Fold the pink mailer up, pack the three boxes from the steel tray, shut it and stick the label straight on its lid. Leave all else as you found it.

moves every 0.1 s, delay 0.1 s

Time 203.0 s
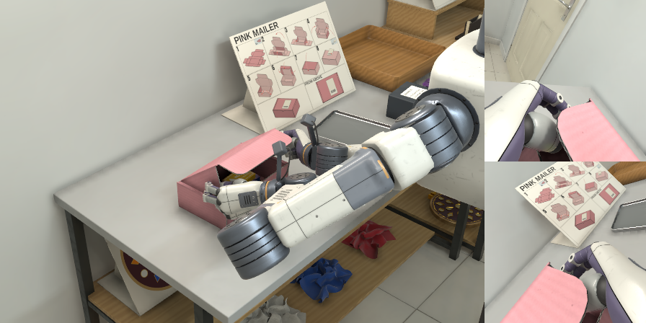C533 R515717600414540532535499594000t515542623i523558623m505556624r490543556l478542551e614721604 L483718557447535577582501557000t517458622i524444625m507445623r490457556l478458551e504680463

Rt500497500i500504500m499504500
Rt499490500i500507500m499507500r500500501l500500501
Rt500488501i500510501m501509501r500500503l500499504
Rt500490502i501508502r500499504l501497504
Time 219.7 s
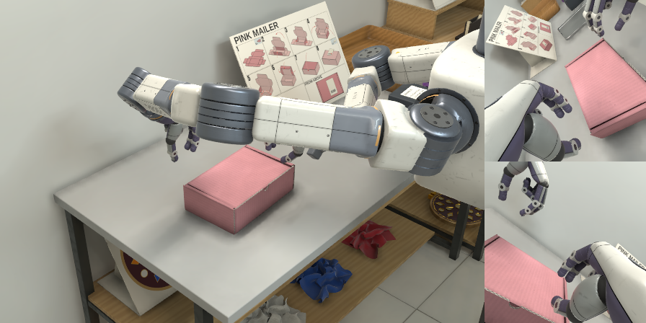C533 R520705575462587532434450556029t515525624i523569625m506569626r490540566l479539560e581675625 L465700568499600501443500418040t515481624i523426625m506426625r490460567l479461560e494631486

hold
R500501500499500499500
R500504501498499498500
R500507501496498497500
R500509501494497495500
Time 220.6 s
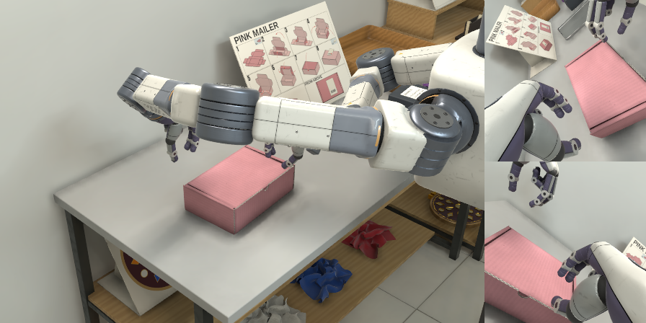C533 R520711575470594518425465557029t515525624i523569625m506569626r490540566l479539560e587680630 L465700568499600501443500418040t515481624i523426625m506426625r490460567l479461560e494631486

R503514500483492493500e525517515
R504512500482491493500e529518515
R504510501480490495500e532518516
R505507502478490497500e537518517
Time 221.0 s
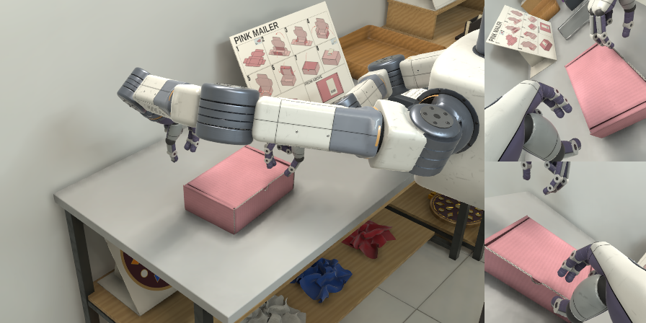C533 R522716574479597493417485553029t515525624i523569625m506569626r490540566l479539560e598687635 L465700568499600501443500418040t515481624i523426625m506426625r490460567l479461560e494631486

R506503504477491500500e541518517
R508498506477491503500e544516516
R509495510477492505500e548516515
R510492513477492508500e551514513
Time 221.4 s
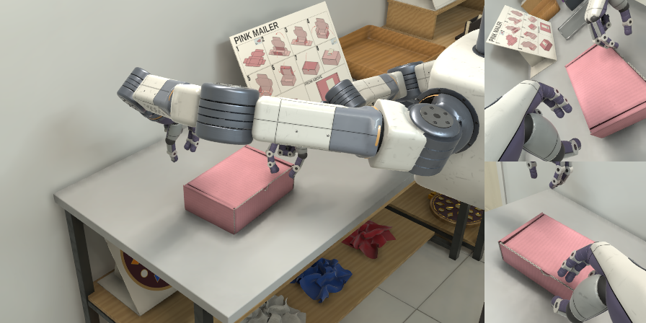C533 R525717575481590462410500544029t515525624i523569625m506569626r490540566l479539560e614694642 L465700568499600501443500418040t515481624i523426625m506426625r490460567l479461560e494631486

R511491517478494510500e554511512
R514491521480495512500e557507511
R517492525482497513500e557503510
R520495527484499515500e559500508
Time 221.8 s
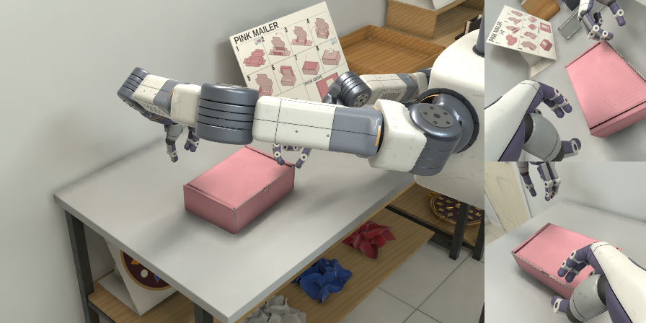C533 R529712581475573436407500537029t515525624i523569625m506569626r490540566l479539560e636697646 L465700568499600501443500418040t515481624i523426625m506426625r490460567l479461560e493631486

R523499529487500515500e559496506
R527503531489502515500
R530507533491504515500
R533509534493506515500
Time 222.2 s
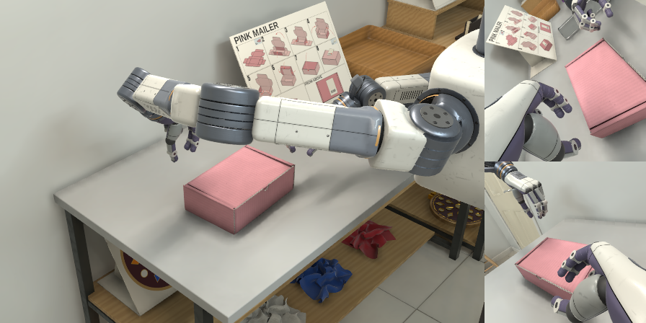C533 R538712592461555426409488539029t515525624i523569625m506569626r490540566l479539560e659693649 L465700568499600501443500418040t515481624i523426625m506426625r490460567l479461560e494631486

R536510537496508515500
R539509539498510514500
R543509541500511513500e546470498
R546506542502513513500e541464499
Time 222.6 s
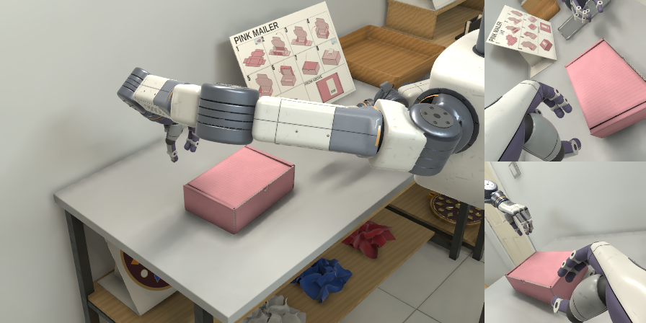C533 R552715607443542429418473550029t515525624i523569625m506569626r490540566l479539560e678684648 L465700568499600501443500418040t515481624i523426625m506426625r490460567l479461560e494631486

R548505544505515512500e536461499
R551503544507516511500e532460498
R553501544509517509500e527458498
R555498544511518508500
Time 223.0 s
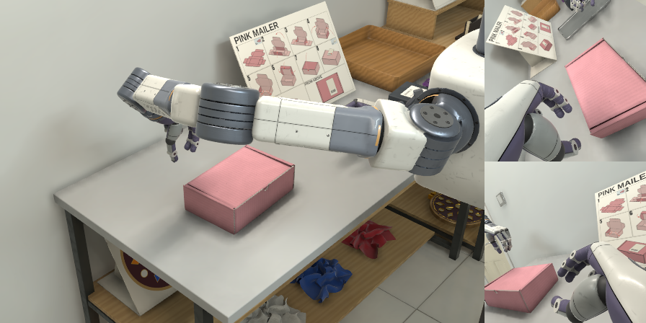C533 R570716625425536445434457562029t515525624i523569625m506569626r490540566l479539560e692667648 L465700568499600501443500418040t515481624i523426625m506426625r490460567l479461560e494631486

R556496542513518507500
R556494540515517505500
R556491539516517503500
R555488536517516502500
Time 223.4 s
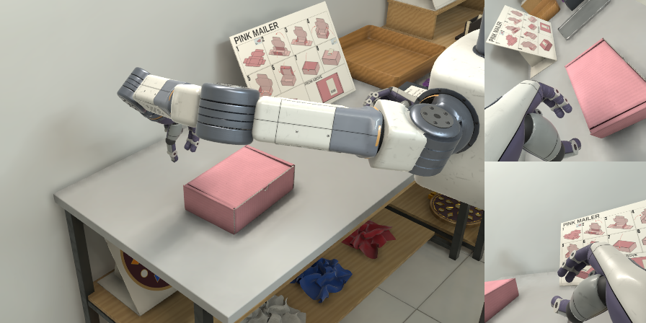C533 R592714643411537472454440565029t515525624i523569625m506569626r490540566l479539560e697650647 L465700568499600501443500418040t515481624i523426625m506426625r490460567l479461560e494631486

R555486532518516501500
R554485528519515499500e495461501
R553485526518515496500e490463502
R550485522518514494500e487466503
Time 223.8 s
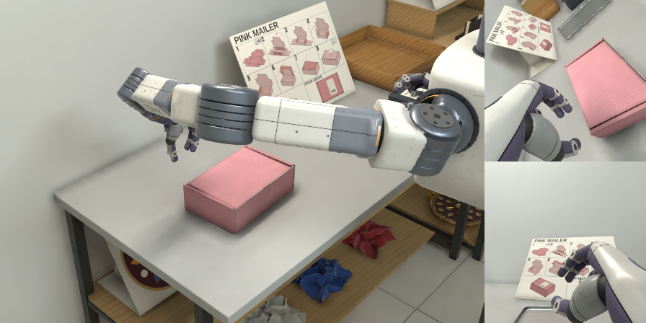C533 R613708657409541502467424557029t515525624i523569625m506569626r490540566l479539560e696634647 L465700568499600501443500418040t515481624i523426625m506426625r490460567l479461560e494631486

R548487518517514492500e487470502
R545489514516513491500e484475504
R541492510513512490500e484480504
R536495508511511489500e485484504
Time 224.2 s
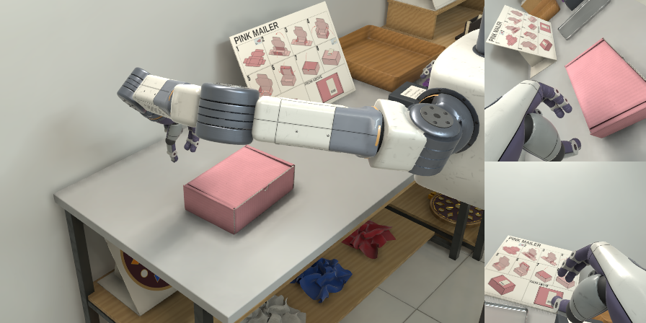C533 R632703665416547528468416544029t515525624i523569625m506569626r490540566l479539560e689623649 L465700568499600501443500418040t515481624i523426625m506426625r490460567l479461560e494631486

R531497506509509488500e485487504
R526497504508508489500e486490504
R522497502507506491500e488493504
R518498501505505492500e492495502
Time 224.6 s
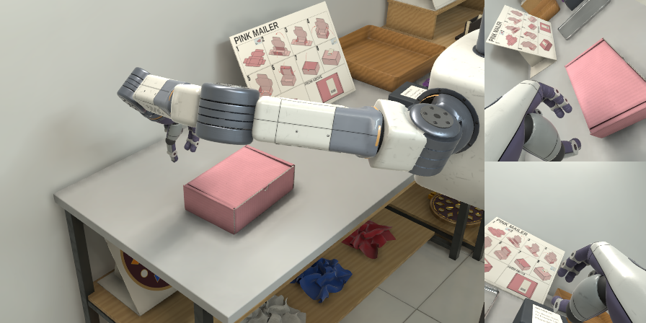C533 R644702668429554544460417538029t515525624i523569625m506569626r490540566l479539560e684618650 L465700568499600501443500418040t515481624i523426625m506426625r490460567l479461560e494631486

R514499501504503494500e494496502
R509499501503503496500e495498502
R506499501502502497500
hold
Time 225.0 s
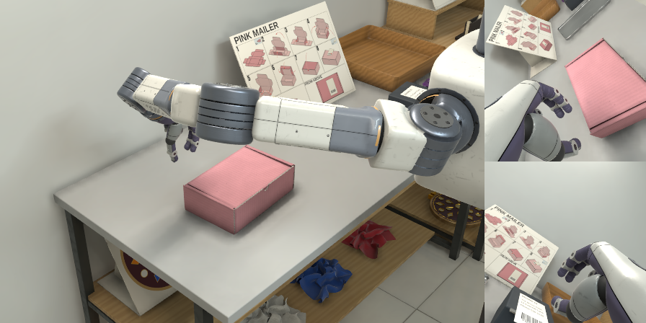C533 R650701669435557550455418535029t515525624i523569625m506569626r490540566l479539560e682617651 L465700568499600501443500418040t515481624i523426625m506426625r490460567l479461560e494631486

hold
hold
R500516501504500506500e524526496
R501533501509500512500e539553495
